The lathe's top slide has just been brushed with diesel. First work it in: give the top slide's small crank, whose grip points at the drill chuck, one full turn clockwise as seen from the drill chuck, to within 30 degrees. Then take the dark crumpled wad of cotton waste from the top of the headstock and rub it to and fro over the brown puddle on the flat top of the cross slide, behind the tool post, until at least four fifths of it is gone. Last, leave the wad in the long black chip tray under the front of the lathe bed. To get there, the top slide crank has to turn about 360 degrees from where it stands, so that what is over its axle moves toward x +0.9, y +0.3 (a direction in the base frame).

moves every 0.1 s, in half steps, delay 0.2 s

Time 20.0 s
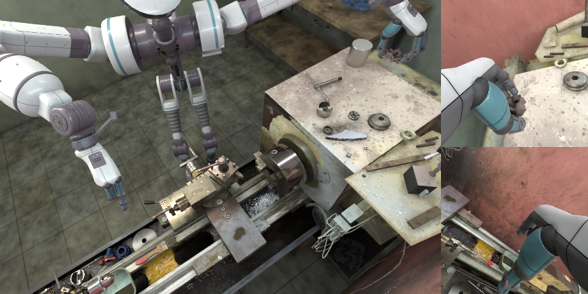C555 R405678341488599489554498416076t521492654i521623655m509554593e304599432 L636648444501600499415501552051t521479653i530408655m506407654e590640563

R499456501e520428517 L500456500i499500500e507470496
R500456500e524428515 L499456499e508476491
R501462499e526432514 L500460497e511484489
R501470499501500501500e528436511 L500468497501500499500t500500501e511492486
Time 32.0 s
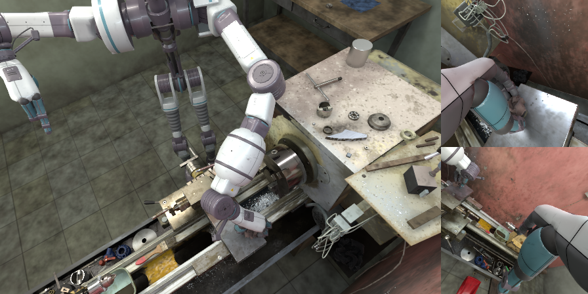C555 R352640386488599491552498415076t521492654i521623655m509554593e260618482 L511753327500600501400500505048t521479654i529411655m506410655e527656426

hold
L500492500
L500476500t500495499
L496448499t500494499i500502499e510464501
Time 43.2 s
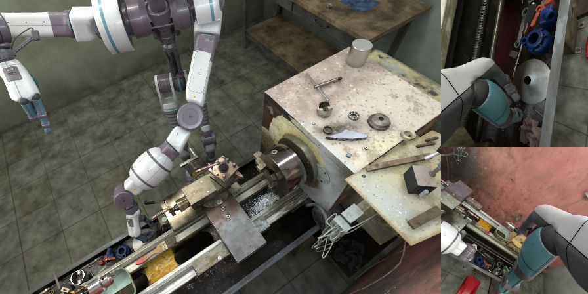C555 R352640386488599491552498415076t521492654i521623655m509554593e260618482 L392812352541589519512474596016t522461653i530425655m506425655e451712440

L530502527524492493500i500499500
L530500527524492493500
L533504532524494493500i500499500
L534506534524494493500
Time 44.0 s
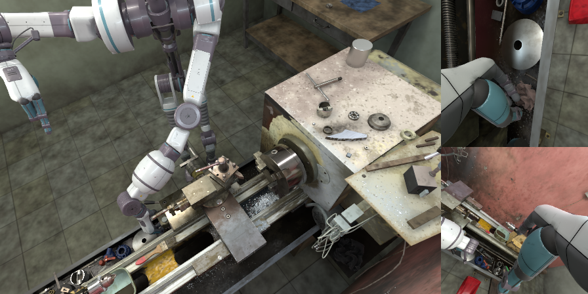C555 R352640386488599491552498415076t521492654i521623655m509554593e260618482 L405814367546573550500444583013t522459653i530425655m506426655e449712440

L506504506
L500504506
hold
hold
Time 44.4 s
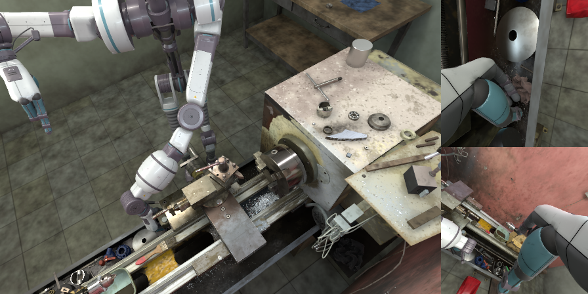C555 R353640386488599491552499415076t521492654i521623655m509554593e260618482 L407816369546572552499442582013t522459653i530425655m506425655e451712440

hold
hold
L500502503
L500502506
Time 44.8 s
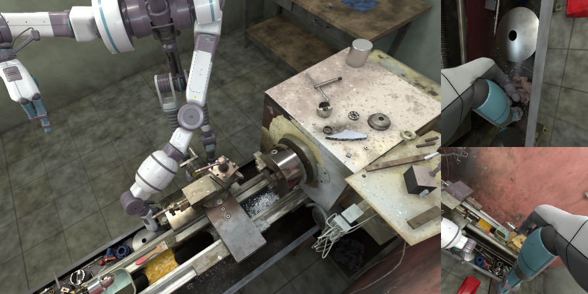C555 R353640386488599491552498415076t521492654i521623655m509554593e260618482 L407816369546572552499443582013t522459653i530425655m506426655e451712440

L501504504
hold
L500502500
L500502500
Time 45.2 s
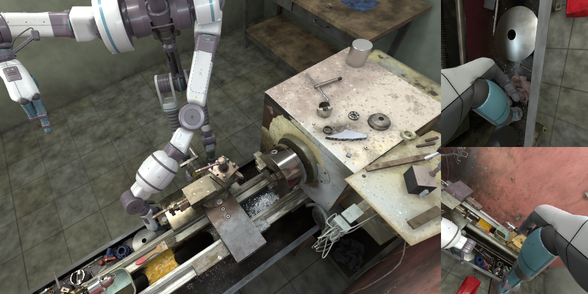C555 R352640386488599491552498415076t521492654i521623655m509554593e260618482 L407816370546572551499443582013t522459653i530425655m506425655e452713440

L500504500
L500504497499500499500
L499502496496500499500
L497502489490502496500
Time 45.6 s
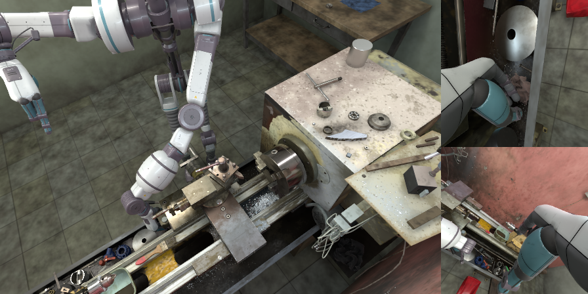C555 R352640386488599491552498415076t521492654i521623655m509554593e260618482 L407817370547572551498443582013t522459653i530425655m506425655e451713441

L497502483486502492500
L494504477483502489500
L493504473480504489500
L495504470477508492500
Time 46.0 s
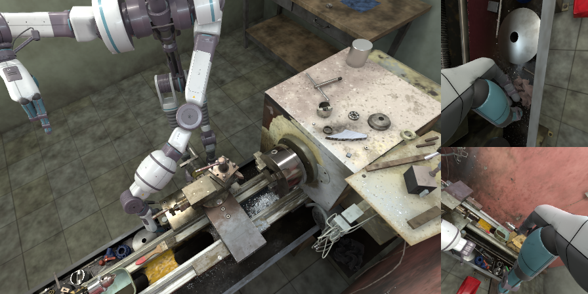C555 R353639386488599491552498415076t521492654i521623655m509554593e260618482 L407817367550574546497448586013t522459653i530425655m506425655e449713441

L495504470477510495500
L501504470480512497500
L497504472483516500500
L500504472484518502500
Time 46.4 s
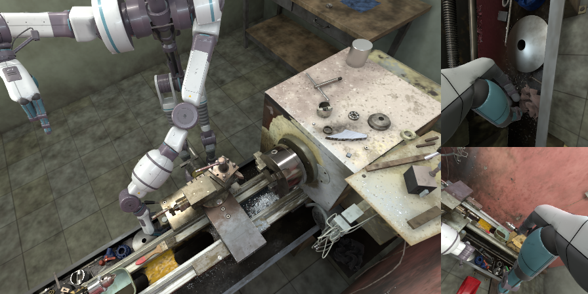C555 R352640386488599491552498415076t521492654i521623655m509554593e260618482 L406818360556577531500463593013t522459653i530425655m506425655e446713442

L500502472486520503500
L500502472487522507500
L501504473490522507500
L501504479493518507500
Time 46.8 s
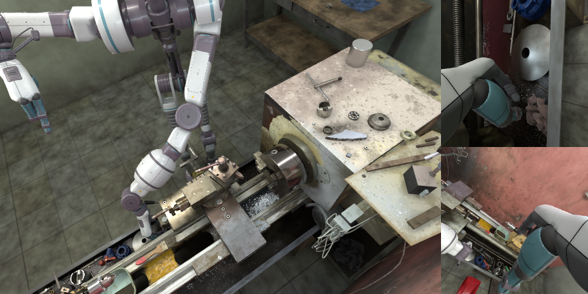C555 R352640386488599491552498415076t521492654i521623655m509554593e260618482 L406819354558580517511471595013t522459653i530425655m506425655e450714441

L501502484494514506500
L500502492
hold
L499500499
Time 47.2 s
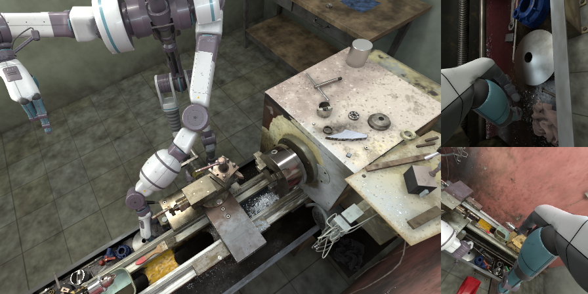C555 R352640386488599491552498415076t521492654i521623655m509554593e260618482 L406819349556583506524477594013t522459653i530425655m506425655e457715440

hold
hold
L500498503501498501500
L500496508504496501500
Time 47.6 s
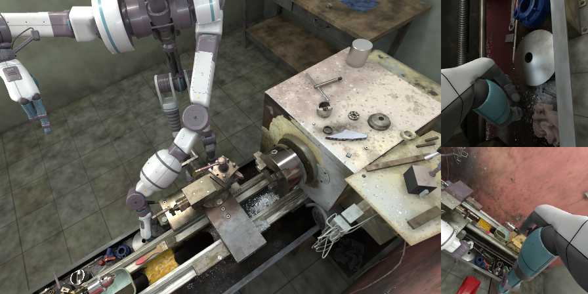C555 R352640386488599491552498415076t521492654i521623655m509554593e260618482 L406819349556583506524477594013t522459653i530425655m506425655e457715440

L500494514510490501500
L499492521516484501500
L499488524520480503500
L500488528523478503500
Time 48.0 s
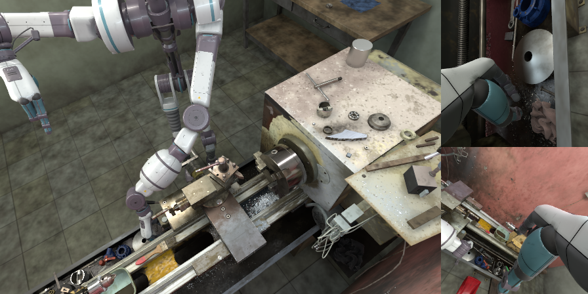C555 R352640386488599491552498415076t521492654i521623655m509554593e260618482 L406819351554583513520473594013t522459653i530425655m506425655e457715440

L503490531524478501500
L502494538525480500500
L505498544525482500500
L508500547527482498500
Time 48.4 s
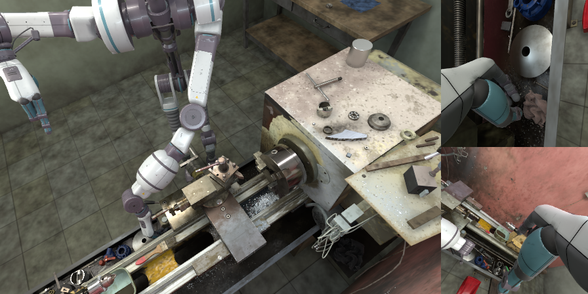C555 R352640386488599491552498415076t521492654i521623655m509554593e260618482 L406817358550580533507459591013t522459653i530425655m506426655e453713440

L509502545525484497500
L507502541524488498500
L507504532518492498500
L506502520511494497500
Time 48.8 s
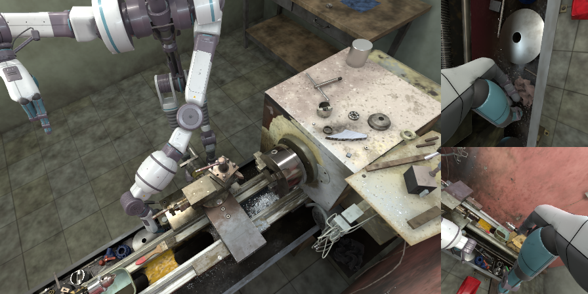C555 R352639386488599491552498415076t521492654i521623655m509554593e260618482 L407816368546572552496444582013t522459653i530425655m506426655e450713441

L502500510
L500500503503500500500
hold
L499500499500500500500
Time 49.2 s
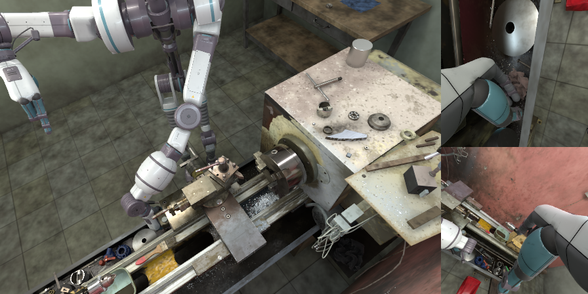C555 R352640386488599491552498415076t521492654i521623655m509554593e260618482 L408817372544568558493438578013t522459653i530425655m506425655e447712441

L500500500
hold
hold
L500502500
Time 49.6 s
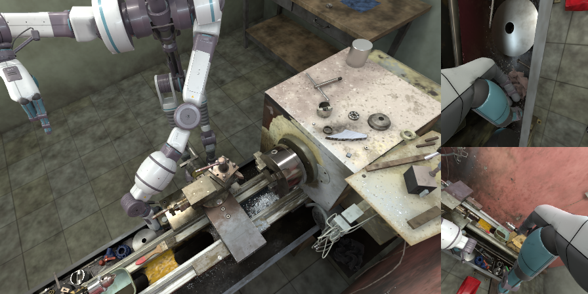C555 R352640386488599491552498415076t521492654i521623655m509554593e260618482 L408817372544568558493438578013t522459653i530425655m506425655e447712441

L501506504
L501508507
L501510507
L501510504
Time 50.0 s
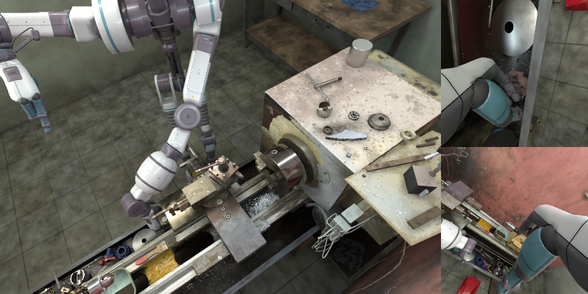C555 R352640386488599491552498415076t521492654i521623655m509554593e260618482 L408817373544568558493438578013t522459653i530425655m506425655e447712441

L501510504
L501510504
L500498500
hold
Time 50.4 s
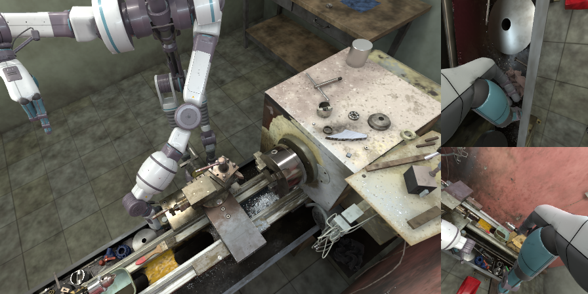C555 R352639386488599491552498415076t521492654i521623655m509554593e260618482 L408819374544568558493438578012t522459653i529426654m506425655e447713442

hold
hold
hold
hold
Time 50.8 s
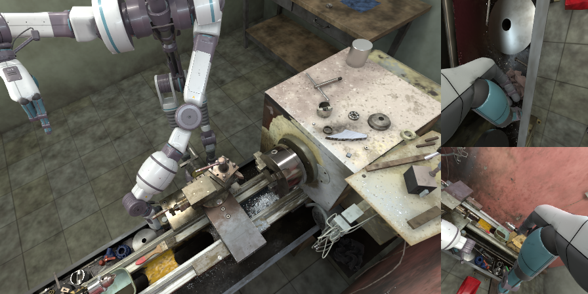C555 R352640386488599491552498415076t521492654i521623655m509554593e260618482 L408819374544568558493438578013t522459653i530425654m506425655e448714442

L499502499
L496502493497502500500
L493502485494506500500
L493502476489508500500
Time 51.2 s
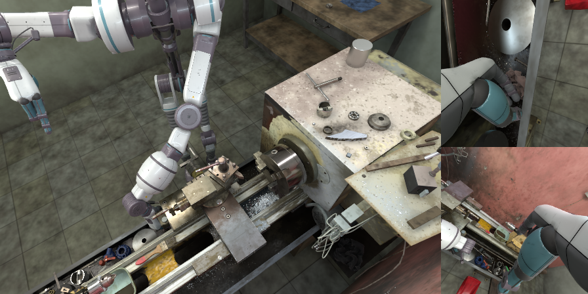C555 R352639386488599491552498415076t521492654i521623655m509554593e260618482 L408819374544568558493438578013t522459653i529426654m506425655e447713442

L493502473484508502500
L494502472482508502500
L495502473482508502500
L494502475482506502500
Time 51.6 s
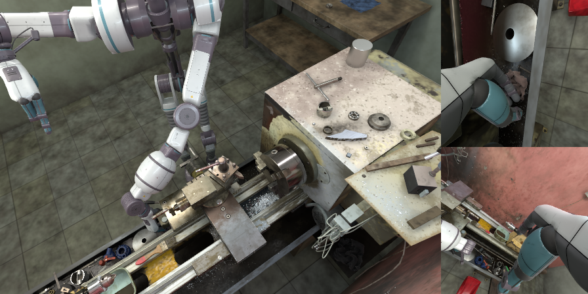C555 R352640386488599491552498415076t521492654i521623655m509554593e260618482 L407819369547573550497444583012t522459653i529426654m506425655e446713442

L497502480487506502500i501499501
L498502487490504502500
L499500493i501498501
Li500498500
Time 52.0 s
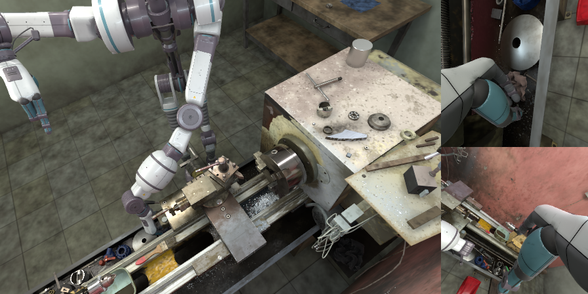C555 R352639386488599491552498415076t521492654i521623655m509554593e260618482 L406820363548578540502453588012t522459653i530427655m506425655e449714442

hold
Li500498500
hold
hold
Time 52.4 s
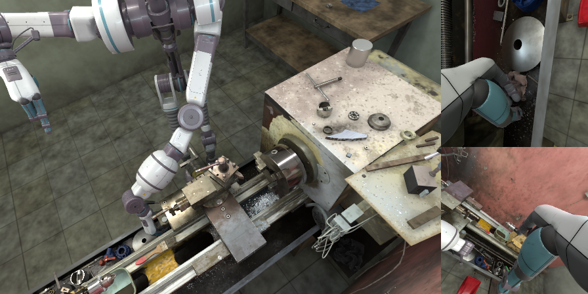C555 R352640386488599491552498415076t521492654i521623655m509554593e260618482 L406820363548579539502455589013t522459653i530426655m506425655e450715442

L500502494499502499500
L500502489494506497500
L498502484490508496500
L500502480489510494500i499498501
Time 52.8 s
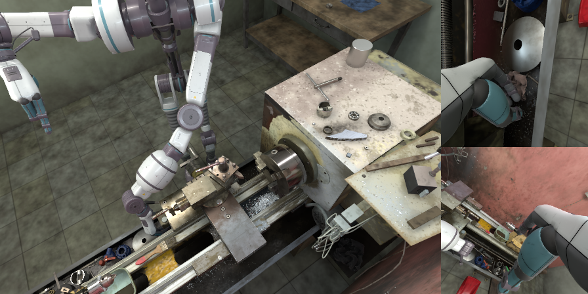C555 R353639386488599491552498415076t521492654i521623655m509554593e260618482 L406820362549579538503455589013t522459653i530425654m506425655e450714442

L500502477487512496500
L498502476487512496500
L501504479486510494500
L498502482489508494500
